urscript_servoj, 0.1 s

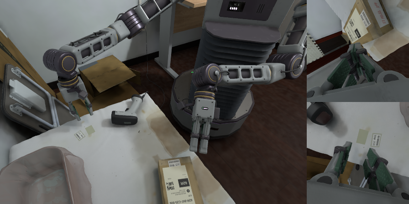R joints 42 46 -21 58 51 -92 120, 641 -589 81, 7 5 -100, 76 -65 2, 40. L joints 42 -7 -55 72 -17 -74 150, 715 -119 142, 82 6 -57, -57 -1 -82, 0. Torso joints 64. Camera 991 -193 606, -67 -17 -72, -26 97 1
servoj([0.7389, 0.8081, -0.3580, 1.0056, 0.8981, -1.6072, 2.1014]) # right
rq_move(164) # right
servoj([0.7395, -0.1199, -0.9581, 1.2607, -0.2995, -1.2892, 2.6231]) # left
rq_move(255) # left
set_torso([0.064])

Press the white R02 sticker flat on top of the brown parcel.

servoj([0.5812, 0.8865, -0.2078, 1.1889, 1.0207, -1.5854, 2.2133]) # right
rq_move(73) # right
servoj([0.7383, -0.1068, -0.9584, 1.3855, -0.2834, -1.3990, 2.5870]) # left
rq_move(164) # left
